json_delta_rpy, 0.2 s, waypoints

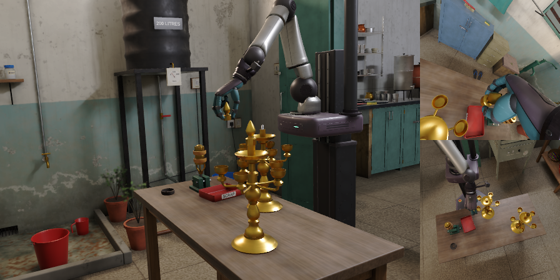R 479 131 339, 0 0 -100, 99 -16 0, 23, tips 16 28 124, 24 66 125, 7 65 125, -10 43 56, -22 42 51. Base. Camera 1010 1392 462, -34 -93 -15, -94 35 -5

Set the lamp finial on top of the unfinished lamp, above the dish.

{"arm": {"position": {"x": -56.7, "y": 47.7, "z": 1.4}, "rotation": {"roll": 0.3, "pitch": 0.4, "yaw": 17.5}, "grip": 0.08, "thumb": {"thumb_x": 0.6, "thumb_y": 13.8, "thumb_z": -3.6}, "index": {"index_x": -1.2, "index_y": -7.6, "index_z": -1.9}, "middle": {"middle_x": -1.1, "middle_y": -6.3, "middle_z": -3.1}, "ring": {"ring_x": -0.1, "ring_y": 0.3, "ring_z": -0.1}, "little": {"little_x": 0.4, "little_y": 0.0, "little_z": -0.1}}, "base": {"forward": 0.0, "left": -0.1, "turn_left": 0.0}}
